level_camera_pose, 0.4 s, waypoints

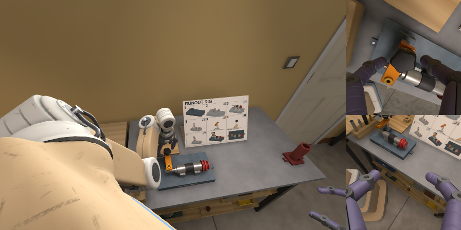R 402 447 128, -54 60 59, 74 0 67, 71, tips 0 -45 146, 0 44 146. L -31 646 424, 0 100 0, 78 0 63, 53, tips 0 35 146, 0 -35 147. Base. Head 47 43. Camera 1614, 0 68 73, 100 0 0
R601612282446560559574500567071t500500500i500500500 L492662356500600500578500563053t500500500i500500500 B500500500 E500500

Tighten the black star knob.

Rt500499500 L492662356500600500499500600053
